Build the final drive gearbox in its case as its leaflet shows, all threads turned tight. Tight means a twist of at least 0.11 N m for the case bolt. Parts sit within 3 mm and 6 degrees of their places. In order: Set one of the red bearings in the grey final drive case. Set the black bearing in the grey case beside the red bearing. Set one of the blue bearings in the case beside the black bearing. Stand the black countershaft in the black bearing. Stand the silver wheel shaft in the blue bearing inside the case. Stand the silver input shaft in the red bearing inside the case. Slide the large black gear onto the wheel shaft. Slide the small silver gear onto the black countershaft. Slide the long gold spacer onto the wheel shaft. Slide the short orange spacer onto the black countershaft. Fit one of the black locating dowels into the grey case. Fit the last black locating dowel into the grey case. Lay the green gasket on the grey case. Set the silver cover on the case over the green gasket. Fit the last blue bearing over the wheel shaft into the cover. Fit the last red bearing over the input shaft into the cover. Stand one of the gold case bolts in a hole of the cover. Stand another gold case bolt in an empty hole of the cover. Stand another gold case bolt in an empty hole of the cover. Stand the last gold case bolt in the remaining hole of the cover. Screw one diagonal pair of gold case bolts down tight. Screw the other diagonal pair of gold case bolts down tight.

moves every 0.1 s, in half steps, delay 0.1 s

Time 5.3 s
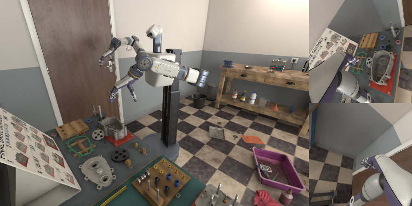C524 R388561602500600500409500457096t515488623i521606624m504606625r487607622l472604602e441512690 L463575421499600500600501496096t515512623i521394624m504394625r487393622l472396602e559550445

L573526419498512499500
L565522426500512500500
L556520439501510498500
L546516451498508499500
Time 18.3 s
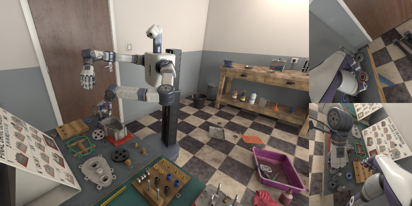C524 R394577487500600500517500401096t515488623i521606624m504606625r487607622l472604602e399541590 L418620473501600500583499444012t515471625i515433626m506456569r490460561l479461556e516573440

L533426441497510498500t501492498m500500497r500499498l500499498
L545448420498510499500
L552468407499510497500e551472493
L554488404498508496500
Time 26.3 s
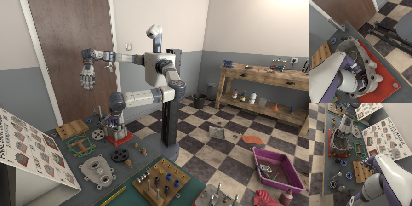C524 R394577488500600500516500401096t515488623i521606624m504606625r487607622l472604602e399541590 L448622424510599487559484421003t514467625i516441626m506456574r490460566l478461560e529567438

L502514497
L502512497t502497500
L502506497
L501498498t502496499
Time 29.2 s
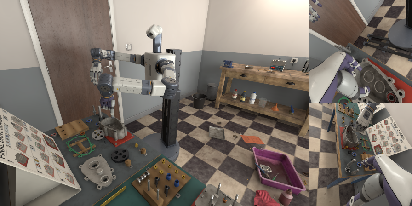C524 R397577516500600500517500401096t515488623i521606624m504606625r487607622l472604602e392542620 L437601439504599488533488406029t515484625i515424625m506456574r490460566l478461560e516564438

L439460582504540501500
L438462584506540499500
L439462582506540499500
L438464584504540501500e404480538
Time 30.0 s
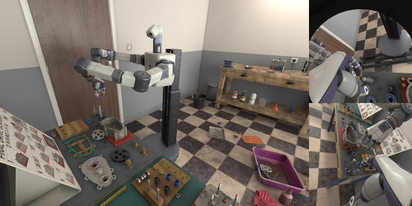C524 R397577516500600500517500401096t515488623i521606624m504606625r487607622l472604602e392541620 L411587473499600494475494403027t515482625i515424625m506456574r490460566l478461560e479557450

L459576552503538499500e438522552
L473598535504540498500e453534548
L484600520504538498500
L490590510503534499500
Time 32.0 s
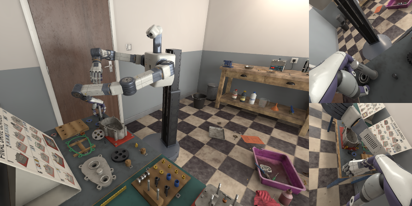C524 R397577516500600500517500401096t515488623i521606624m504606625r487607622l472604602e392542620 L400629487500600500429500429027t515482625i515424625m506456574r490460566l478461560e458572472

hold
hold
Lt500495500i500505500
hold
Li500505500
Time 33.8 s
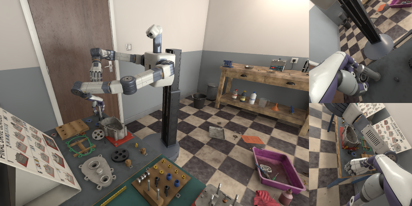C524 R397577516500600500517500401096t515488623i521606624m504606625r487607622l472604602e392542620 L400622486500600500434500425016t515475625i515433626m507456569r490460561l479460555e460569469

L512396482499468502500
L524400468500468500500
L534416453500468500500
L548446433500468500500
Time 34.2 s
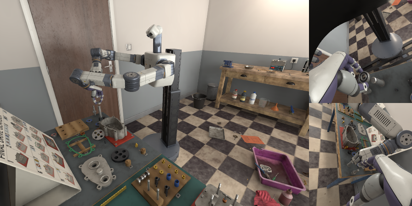C524 R397577516500600500517500401096t515488623i521606624m504606625r487607622l472604602e392542620 L403601482499600499451499413016t515475625i515433626m507456568r490459560l478459554e467561460

L557478420500468500500e582492440
L560512415500468500500
L560530415500468500500
L558542419498468499500
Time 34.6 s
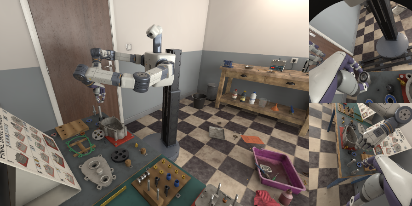C524 R397577516500600500517500401096t515488623i521606624m504606625r487607622l472604602e392542620 L414595467499600498473498404016t515475625i515433626m507456568r490459560l478459554e483559448

L558544419498468499500
L558544419498468499500e580508472
L559544417500468500500
L556542422500470500500
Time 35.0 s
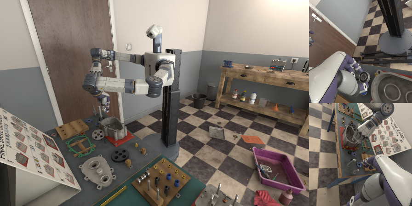C524 R397577516500600500516500401096t515488623i521606624m504606625r487607622l472604602e392542620 L427604450500600497496497400016t515475625i515433626m507456568r490459560l478459554e500563441

L555544424498470499500
L545540434497474501500
L536538447497478501500
L527534465500484500500
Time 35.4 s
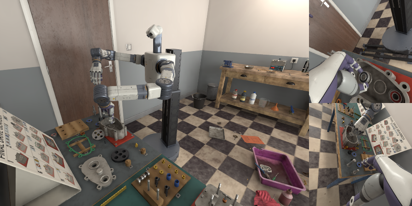C524 R397577516500600500517500401096t515488623i521606624m504606625r487607622l472604602e392542620 L438613435501600497517497402016t515475625i515433626m507456568r490459560l478459554e513565439

L516528480500488500500
L507518490
hold
hold
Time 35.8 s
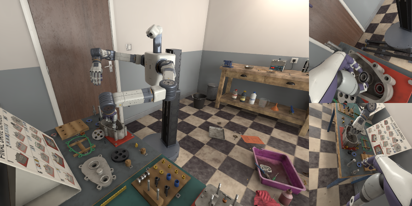C524 R397577516500600500516500401096t515488623i521606624m504606625r487607622l472604602e392542620 L442619429501600497526497404016t515475625i515433626m507456568r490459560l478459554e518566438

hold
L497502501501500498500
L496504502503500495500
L496506502
L499508502
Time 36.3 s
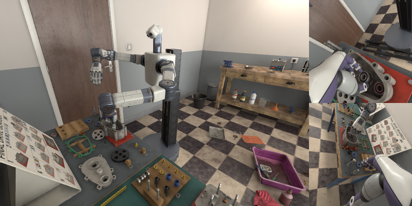C524 R397577516500600500517500401096t515488623i521606624m504606625r487607622l472604602e392542620 L442620430502600498526497404016t515475625i515433626m507456568r490459560l478459554e516567439

L500512500
L500514500
L500514500
L500512500
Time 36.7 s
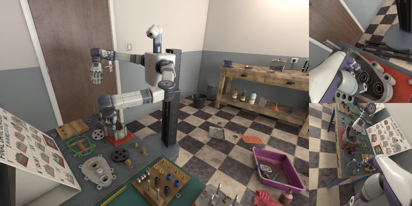C524 R397577516500600500517500401096t515488623i521606624m504606625r487607622l472604602e392542620 L441622430503600498526498404016t515475625i515433626m507456568r490459560l478459554e515568439

hold
hold
hold
Lt501497499i500503499
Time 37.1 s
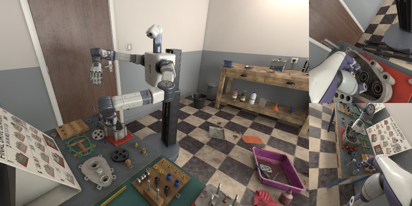C524 R397577516500600500517500401096t515488623i521606624m504606625r487607622l472604602e392542620 L442623430503600498526498404016t515475625i515433626m507456568r490459560l478459554e515568439

Lt501500500i500501500
Lt500502500i500498500
Lt499504500i500496500
Lt499504500i500495500
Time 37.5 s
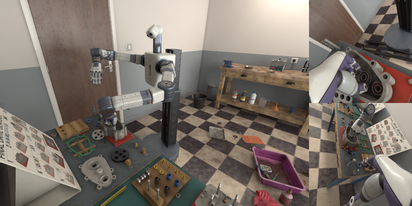C524 R397577516500600500517500401096t515488623i521606624m504606625r487607622l472604602e392542620 L441623430503600498526498404018t515476625i515432626m507456568r490459560l478459554e515568439

Lt500502500i500497500m500500502r500500502l500500501
Lm500500504r500501504l500500502
Lt500499500i500501500m500500505r500501504
Lr500500502l500500502
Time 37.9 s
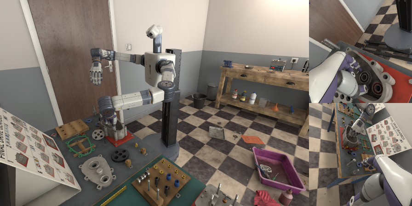C524 R397577516500600500517500401096t515488623i521606624m504606625r487607622l472604602e392542620 L441623430503600498526498404023t515479625i515428626m507456570r490460562l478460555e515568439

Lt500499500r500500502
L500490500m500500501l500500502
L500474500r500500502
L495456504500496500500l501501502e502482497
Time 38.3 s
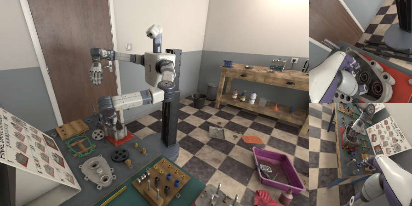C524 R397577516500600500517500401096t515488623i521606624m504606625r487607622l472604602e392542620 L441623430503600498526498404021t515479625i515428626m507456573r490460565l478460557e515568439

L485442511500490500500e502476497
L464446524502480501500e492480497
L438456540502472501500
L419472554502466501500
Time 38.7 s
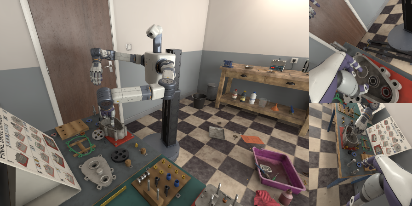C524 R398577516500600500517500401096t515488623i521606624m504606625r487607622l472604602e392542620 L438612432503600499533498406021t515478625i515428626m507457574r490460566l479460559e516564438

L412482558499464502500
L412492558499464502500
L410494560501464503500
L413498559501464503500e459500511
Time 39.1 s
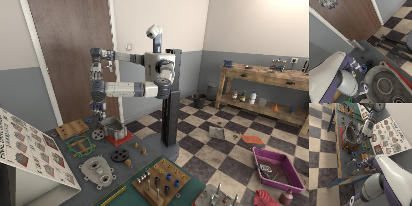C524 R397577516500600500517500401096t515488623i521606624m504606625r487607622l472604602e392542620 L420608443503600499556498417021t515478625i515428626m507457574r490460566l479460559e508564439

L412502558501464503500e455496513
L414510558501464503500
L417522557501466503500
L430534546499468502500
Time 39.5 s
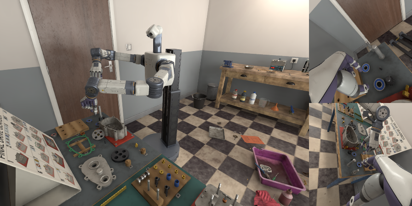C524 R397577516500600500517500401096t515488623i521606624m504606625r487607622l472604602e392541620 L402608455501600500575499434021t515478625i515428626m507457574r490460566l479460559e498564442

L446548536499470502500
L468554522499476502500
L485550511499484502500
L496534502499490502500
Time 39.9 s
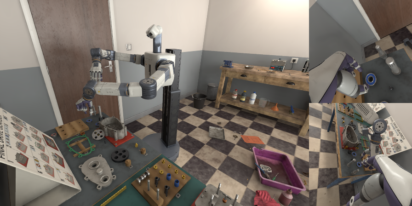C524 R397577516500600500517500401096t515488623i521606624m504606625r487607622l472604602e392542620 L390617463501600500587499451021t515478625i515428626m507457574r490460566l479460559e491567445

L500518500
hold
hold
hold
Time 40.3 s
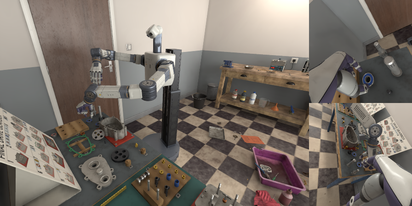C524 R397577516500600500517500401096t515488623i521606624m504606625r487607622l472604602e392542620 L389622463500600500589500455021t515478625i515428626m507457574r490460566l479460559e491569446

L500506500t500507499i500492499
L498514499
L498520499
L500520500i500498500
L500520500e502504501
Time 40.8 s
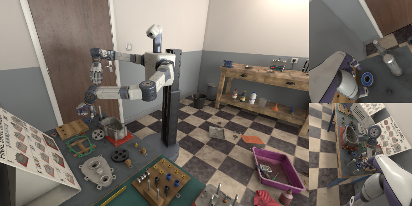C524 R397577516500600500517500401096t515488623i521606624m504606625r487607622l472604602e392542620 L389625463500600500589500455032t515485624i515421625m507456574r490460566l479460559e491571446

L500518500e502504501
L500518500e502504501
L500518500e499504502
L501512498
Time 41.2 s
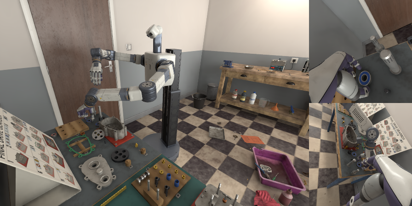C524 R397577516500600500516500401096t515488623i521606624m504606625r487607622l472604602e392542620 L389628463500600500589500455032t515485624i515421625m507456574r490460566l479460559e490572446

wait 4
L500502500
hold
hold
Lt500494500i500505500
hold
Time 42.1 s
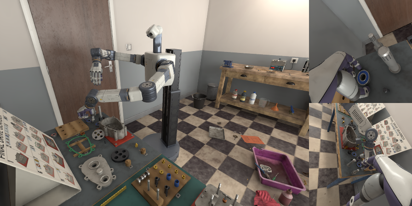C524 R397577516500600500517500401096t515488623i521606624m504606625r487607622l472604602e392542620 L389629463500600500589500455032t515485624i515420625m507456574r490460566l479460559e490572446

hold
Lt500496500i500505500
Li500505500
Lt500497500
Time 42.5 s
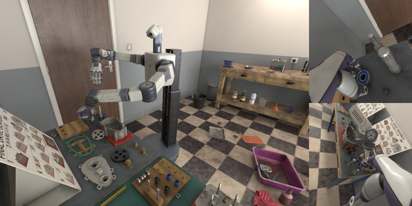C524 R397577516500600500517500401096t515488623i521606624m504606625r487607622l472604602e392542620 L389629463500600500589500455025t515480624i515424625m507456574r490460566l479460559e490572446

Lt500497500i500505500
L501504498500500500500t500499500i500502500
Lt501496499i501507499m500500499r500500498l500500499
Lt501493499i501509499m500500497r500500497l500500497
L502494497
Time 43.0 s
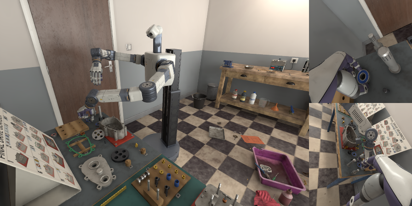C524 R397577516500600500517500401096t515488623i521606624m504606625r487607622l472604602e392542620 L389629463499600500589501455022t515478624i515426626m507457573r490460566l479460559e491572446

L508480496t500492499i501510498m500500497r500500497l501500497
L520462489502498501500t500491498m500500497r500500497
L539452478502494504500m500500497r500500497l501499498
L558448465502492504500m500500497r500500497l500500498
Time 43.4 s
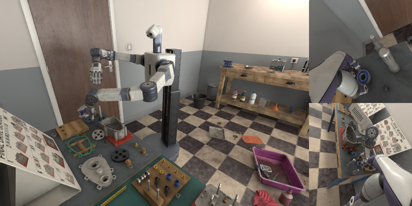C524 R397578516500600500517500401096t515488623i521606624m504606625r487607622l472604602e392542620 L391626462499600500590501455021t515478624i515428625m507456570r490460562l479460556e493571445

L573446458502490504500
L578446454502490504500t501491499m500500497r500499497l500500498
L580448453502490504500
L583452453504490505500m500500497l500499498
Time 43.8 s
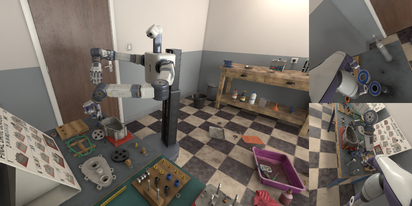C524 R397577516500600500517500401096t515488623i521606624m504606625r487607622l472604602e392542620 L405615454496600501592504462021t515478624i515428625m507456566r491460559l479460553e510566439

L584458451504492505500t501490498m500499498r499499499
L586476449501492506500
L580502453502490504500
L564530464502492504500t501491498m500499499r500499499l500499499
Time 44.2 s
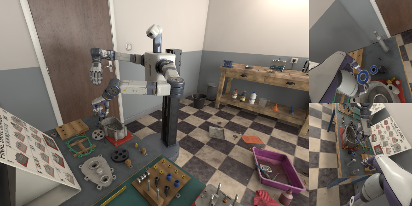C524 R397577516500600500517500401096t515488623i521606624m504606625r487607622l472604602e392542620 L425607443491600502595509469021t515477624i515428625m507455563r490459557l479459552e534561438

L541552475501494503500
L520558489501494503500
L508552496
L501534498
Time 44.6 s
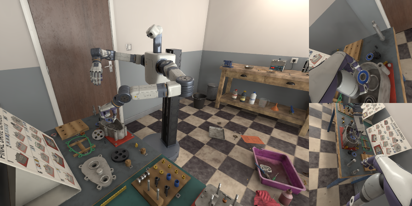C524 R397577516500600500516500401096t515488623i521606624m504606625r487607622l472604602e392542620 L432615439489599503596512473022t515478624i515428625m507455562r490458556l478458551e540561439

L500514500500498500500
L500502500e498494499
Le498492499
hold
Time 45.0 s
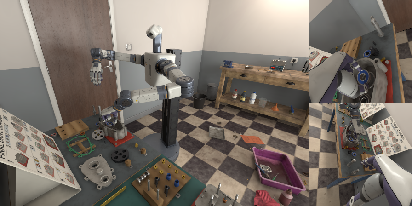C524 R397577516500600500517500401096t515488623i521606624m504606625r487607622l472604602e392542620 L432620439488599503596512475022t515478624i515428625m507455562r490458556l478458551e540561439

hold
hold
L502500501502500497500
L503502499503500495500
L502506501
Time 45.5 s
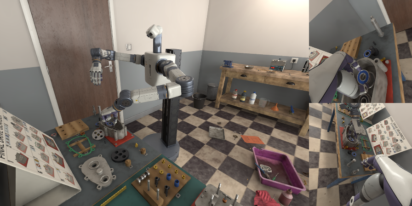C524 R397577516500600500517500401096t515488623i521606624m504606625r487607622l472604602e392542620 L433620439489599503596511475022t515478624i515428625m507455562r490458556l478458551e540561439

L500510500
L500512500
L500514500
L500512500
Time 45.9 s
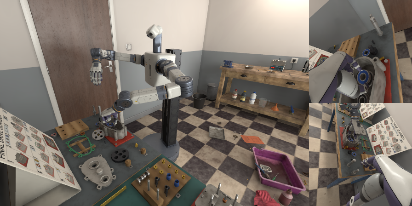C524 R397577516500600500517500401096t515488623i521606624m504606625r487607622l472604602e392542620 L433621439491599504596510475022t515478624i515428625m507455562r490458556l478458551e540561439

L500510500
hold
hold
hold
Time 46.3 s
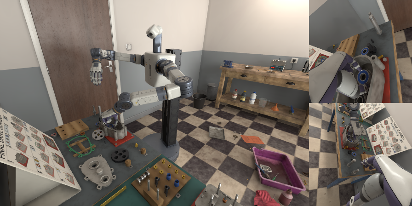C524 R397577516500600500517500401096t515488623i521606624m504606625r487607622l472604602e392542620 L433624439491599504596510475022t515478624i515428625m507455562r490458556l478458551e539562439

Lt500495499i501504499
Lt500501500i500501500
Lt500502500i500498500
Lt500502500i500498500
Li500498500
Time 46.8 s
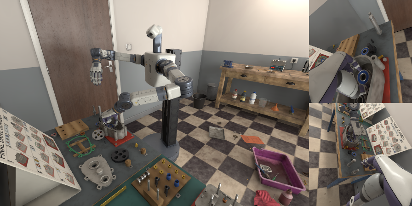C524 R397577516500600500517500401096t515488623i521606624m504606625r487607622l472604602e392542620 L433623439491599504596510475024t515479624i515427625m507455562r490458556l478458551e539562439

Lt500501500i500499500
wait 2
L500496500
L500488500
L500480500t500501500m500501505r500500503l500502504
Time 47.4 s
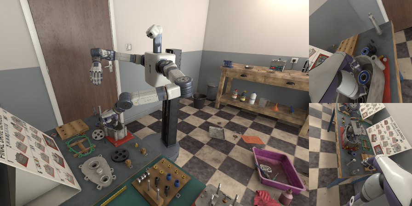C524 R397577516500600500517500401096t515488623i521606624m504606625r487607622l472604602e392542620 L433623439491599504596510475026t515480624i515425625m507455562r490458556l478458551e539562439

L500472500m500502507r500501504l500501503
L500466500m500501508r500502507l501502506
L500460500t500501500m500500506l500500503
L500466500m500500505r500501504l500500503
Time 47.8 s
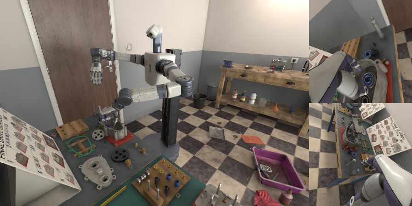C524 R397577516500600500517500401096t515488623i521606624m504606625r487607622l472604602e392542620 L433616439490599504596510475026t515481624i515425625m507456571r490460563l478460556e540560439

Lr500500502l500500502
Lr500500502
hold
Lr500500501l500500501
L495488507499500497500t500495500i500504500l501501501
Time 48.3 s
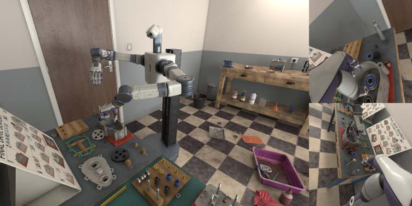C524 R397577516500600500517500401096t515488623i521606624m504606625r487607622l472604602e392542620 L433614439490599504596510475026t515482624i515425625m507456574r490460565l478460558e541560439

L486468517498500496500
L470462537496502495500i500504500
L450476563496502492500t500496500i500504500
L441496576497500491500t501500500i500501500
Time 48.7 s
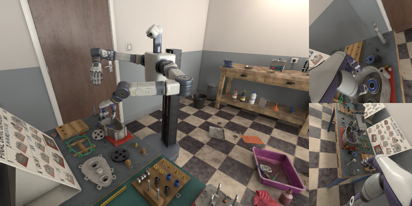C524 R398577516500600500517500401096t515488623i521606624m504606625r487607622l472604602e392542620 L430609442493600503596508474020t515477624i515429625m507456574r490460566l479461559e537560438

L442510574496500492500t501493499i501507499m500500499r500500499e429508497
L455520559497500493500t500498500i500502500m499500500r500499500e440502500
L471528538498500496500t500492499i501507499m499500499r500499499e460508502
L484526520t499502501i499498501m500500501r500500501e477508501
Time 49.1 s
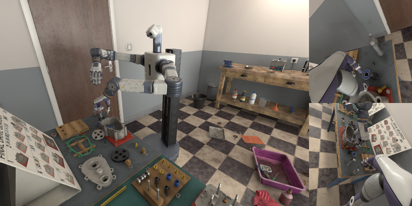C524 R397577516500600500516500401096t515488623i521606624m504606625r487607622l472604602e392541620 L419610457499600500597501474013t516473624i516434625m507456573r490460565l479461559e523561438

Lt500494499i500506499m500500499r500500499l500500499e492508502
L497502501500500500500t500503501i499497501m500500501r500500501l500500501
hold
Ll500500501
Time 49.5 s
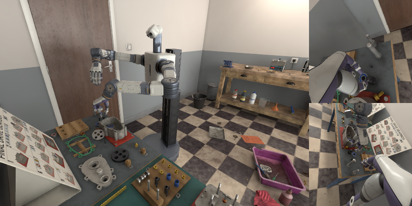C524 R397577516500600500517500401096t515488623i521606624m504606625r487607622l472604602e392541620 L417613459500600500597500474008t515470624i516436625m506457573r490460565l479461559e520563438

L502508501i500499500
L502522501
L501530498
L501530498
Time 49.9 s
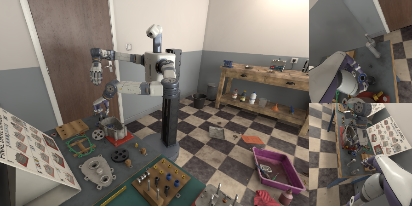C524 R397577516500600500517500401096t515488623i521606624m504606625r487607622l472604602e392541620 L417615459500600500597500474014t515473625i515433626m506457574r490460566l479461560e520564438

L500526500
L499520502
L500512500
hold
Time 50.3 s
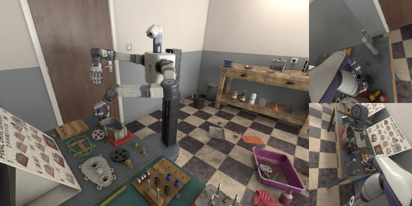C524 R397577516500600500517500401096t515488623i521606624m504606625r487607622l472604602e392541620 L417621459500600500597500474014t515473625i515433626m506457574r490460566l479461560e520566438

hold
L500500500
hold
Lt500494500i500505500
hold
Lt500494500i500506500
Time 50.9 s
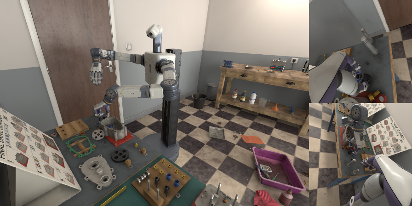C524 R397577516500600500517500401096t515488623i521606624m504606625r487607622l472604602e392541620 L417621459500600500597500474012t515472625i515434626m506457574r490460566l479461560e520566438

Lt500494500i501506500
Lt500495500i501506500
Lt499499500i500504500
Lt500495498i500505498r500500499l500500499
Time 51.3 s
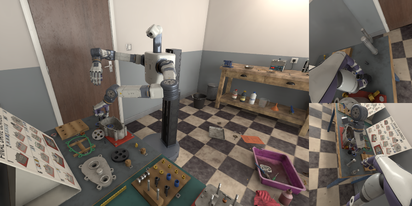C524 R397577516500600500517500401096t515488623i521606624m504606625r487607622l472604602e392541620 L417621459500600500597500474003t515466625i516440626m506457574r490460566l479461560e520566438

Lt501490496i501509496m500500497r500500497l500500497
L500492500500498500500l501500497
L500474500t501489497i501509497m500500497r500500497
L502450497500496500500m500500497r500500497l501499497
